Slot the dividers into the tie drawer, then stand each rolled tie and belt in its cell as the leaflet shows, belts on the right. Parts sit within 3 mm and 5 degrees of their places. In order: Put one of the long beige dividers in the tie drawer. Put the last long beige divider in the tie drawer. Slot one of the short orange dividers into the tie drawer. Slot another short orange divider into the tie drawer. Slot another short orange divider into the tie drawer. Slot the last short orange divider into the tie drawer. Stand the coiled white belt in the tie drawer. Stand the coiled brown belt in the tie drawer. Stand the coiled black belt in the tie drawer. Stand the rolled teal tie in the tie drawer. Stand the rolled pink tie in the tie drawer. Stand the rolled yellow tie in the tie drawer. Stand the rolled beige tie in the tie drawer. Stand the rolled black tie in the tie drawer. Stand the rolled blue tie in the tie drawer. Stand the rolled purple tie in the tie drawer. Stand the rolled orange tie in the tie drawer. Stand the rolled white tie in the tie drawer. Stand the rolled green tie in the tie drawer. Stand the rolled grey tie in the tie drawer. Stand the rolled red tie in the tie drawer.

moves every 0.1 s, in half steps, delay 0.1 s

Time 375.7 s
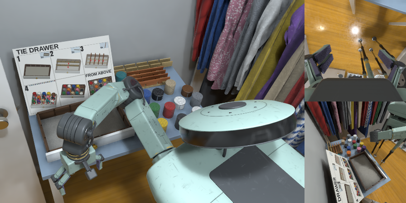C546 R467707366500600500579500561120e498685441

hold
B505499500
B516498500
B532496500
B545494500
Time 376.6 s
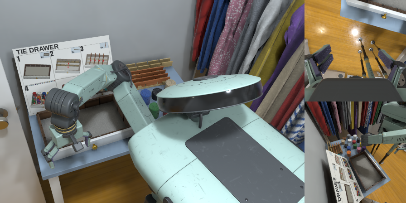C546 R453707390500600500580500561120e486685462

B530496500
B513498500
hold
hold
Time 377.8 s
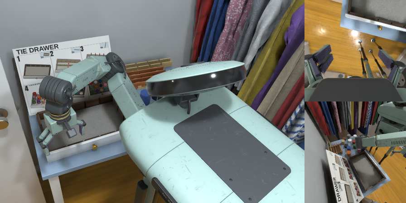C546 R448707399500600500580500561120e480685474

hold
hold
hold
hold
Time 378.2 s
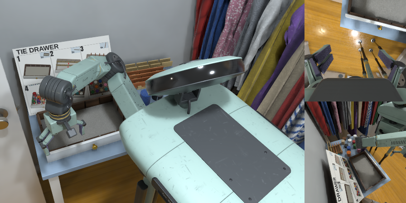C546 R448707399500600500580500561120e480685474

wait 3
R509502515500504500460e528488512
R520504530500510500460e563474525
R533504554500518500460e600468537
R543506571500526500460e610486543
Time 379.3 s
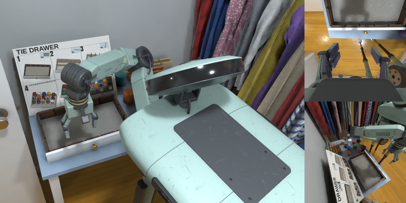C546 R460710419499600500592501539082e511682486

R557510594501532498460e650498495
R558510593501534498460e645498482
R558508593501534498462e638496468
R556508592501532498500e621500463
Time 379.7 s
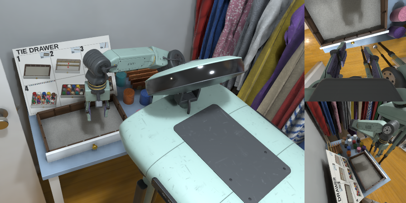C546 R473712439500600500599501515046e544683486

R556508592501532498500e610500456
R557508594500532500500e601502452
R555508594502532501500e587494446
R555510594503532499500e572498450
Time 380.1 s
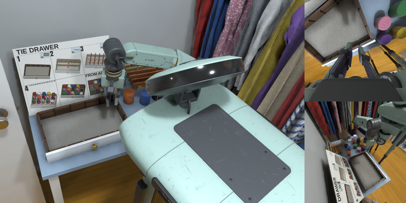C546 R485713459500600499600500491017e569684477

R557510594503532499500e554512465
R557510594503534499500e547502462
R555510594501534498500e540486458
R555508596503534499500e529490469
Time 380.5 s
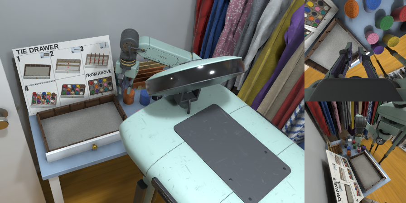C546 R498716479500600499594500467017e582684467

R552510597503532499500e518502484
R551512598502532501500e509508495
R547512599503532499500
R545514602503534499500
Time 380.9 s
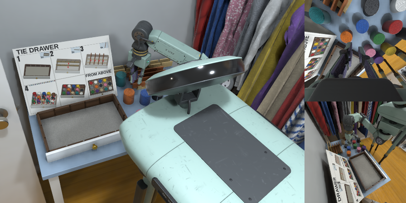C546 R509718500500600499584500445017e587684463

R539516602501532498500
R535518605503532499500
R526520605503532499500
R517524607503532499500
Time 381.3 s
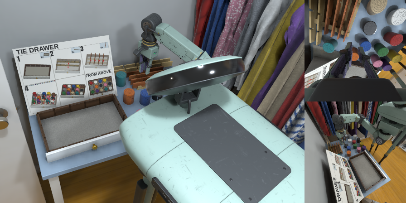C546 R519721522500600499568499427017e585686466

R499528608503530499500
R485532605503528499500
R471534598503524499500
R464536593503522499500
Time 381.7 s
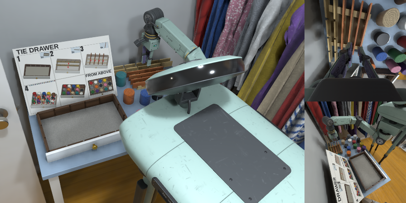C546 R521727544500600499550499413017e574688475

R465534576503516499500
R472530555504512500500
R479526532
R487522516503502499500
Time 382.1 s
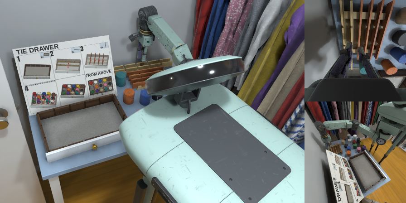C546 R515734560500600499538499407017e560692485

R492514508
R497506503
hold
hold
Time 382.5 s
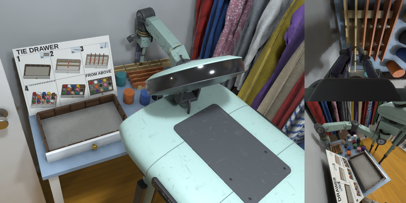C546 R514737562500600500537500407017e558694486

hold
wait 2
R506512502500502500500
R514524504
R523542508
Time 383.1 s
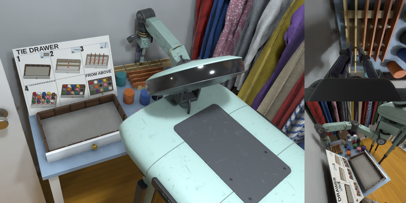C546 R514739563500600500536500407017e558694486

R526552509
R518556508
R507554503
R502544501
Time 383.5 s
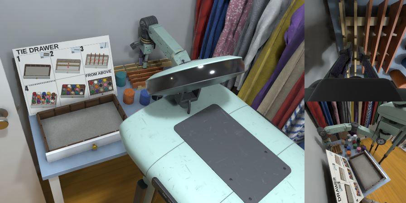C546 R518749564500600500536500407017e561699486

R500534500
R500518500
hold
hold
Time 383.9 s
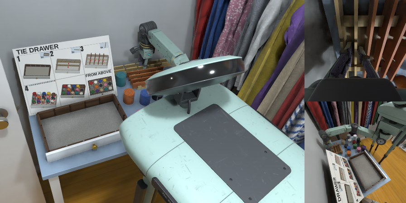C546 R519755564500600500536500407017e563703486

R500500500500500500483
hold
hold
hold
hold
